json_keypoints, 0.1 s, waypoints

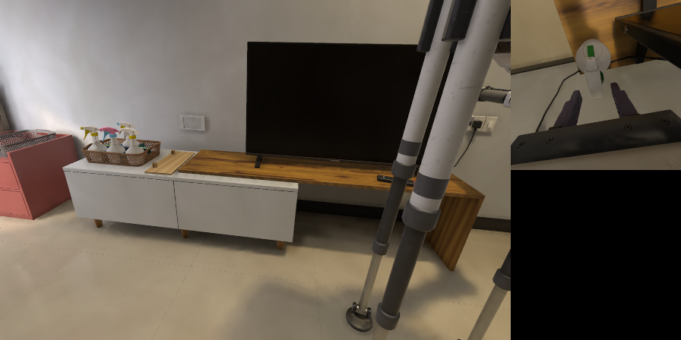R 857 -113 616, 24 8 -97, -30 95 0, 50. Base. Camera -673 284 905, 85 37 -38, 41 -91 3
{"arm": {"points": [827.8, -122.8, 731.9, 867.2, -146.7, 615.7, 846.1, -80.1, 615.8]}, "base": [0.0, 0.0, 0.000]}

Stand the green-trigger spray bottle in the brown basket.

{"arm": {"points": [827.7, -122.6, 719.8, 864.2, -137.2, 603.7, 849.1, -89.6, 603.7]}, "base": [-0.1, 0.7, 0.000]}
